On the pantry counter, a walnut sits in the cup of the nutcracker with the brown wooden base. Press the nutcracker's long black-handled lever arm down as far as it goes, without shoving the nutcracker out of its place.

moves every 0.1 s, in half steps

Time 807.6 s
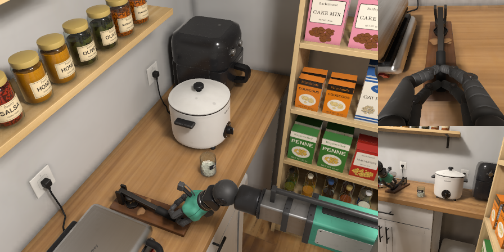C540 R474744430437572529542500591000t518492646i518505646m482507646r482493646e536700402

Rm500496498
R498506502498500498500t500503499
hold
hold
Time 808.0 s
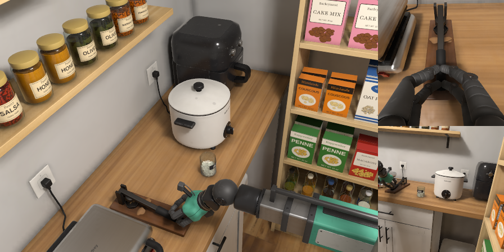C540 R475745430438573529542500591000t518492646i518505646m482507645r482493645e535700402

R496502504m500495499
R496496504
R496484504r500506499e498482502
R496466504m500495499e498468500
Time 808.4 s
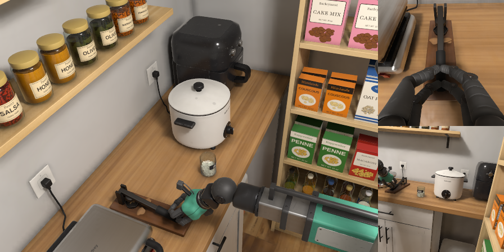C540 R474743430438573528542500591000t518492646i518505646m482506646r482494646e535699402

R498450500e502458498
R500442500e506454497
R500442500e506456497
R500444500e504456498
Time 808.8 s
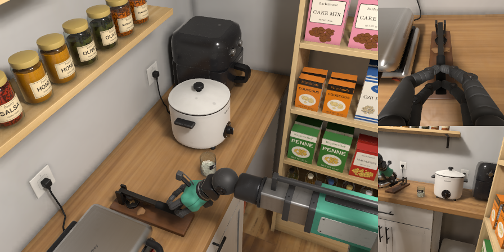C540 R474731430437572529542500591000t518492646i518505646m482506646r482494646e536689402

R500450500e500456500
R500450500e500456500
R500450500r500504498e502456500
R500450500e502456500
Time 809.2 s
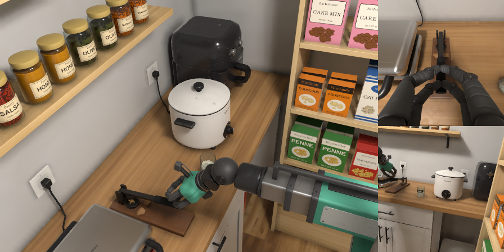C540 R474722430437572529542500591000t518492646i518505646m482506646r482494646e536679402

R500450500e500456500
R500448500e502456498
R500452500e500456500
R500464500t500502499e494458501
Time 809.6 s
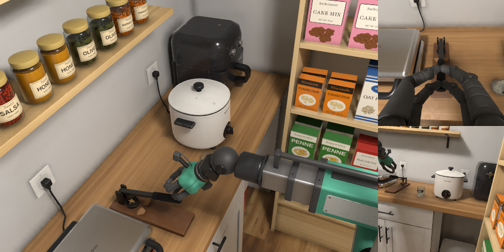C540 R474712430437572529542500591000t518492646i518505646m482506646r482494646e536669402

R500478500m500496498e496474502
hold
hold
hold
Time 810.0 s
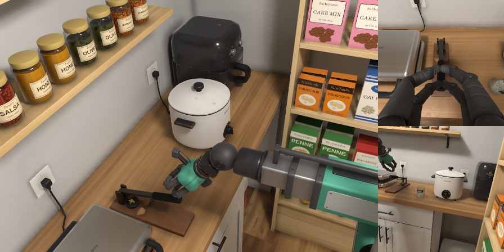C540 R474710430438573529542500591000t518492646i518505646m482506646r482494646e535665402

hold
R502490498503500506500i500497499r500503499
R508480497507500513500t500488504i500511504m500511504r500489504
R527472487508500519500t500459507i500543507m500542507r500458507
R544468480508500519500t500437501i500566501m500564501r500436501
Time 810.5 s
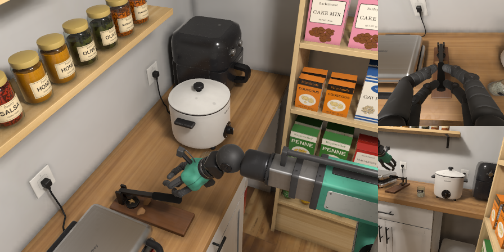C540 R477706429432566531542500591025t518477651i518518651m482519651r482481651e541665399

R548478479505500513500t500449496i500558496m500556496r500444496
R540490482t500470493i500534493m500533493
R521500490i500512495
Ri500503498
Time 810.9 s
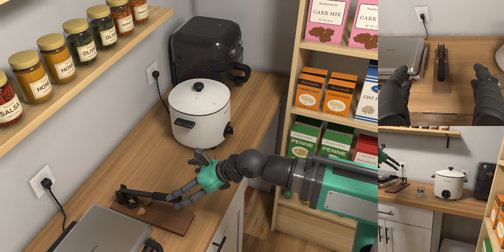C540 R485703425429562533542500591126t518425647i518574647m482574647r482426647e552665395

Rm500501499r500499499
Rt500501500
Rt500502500i500499500
R500500500
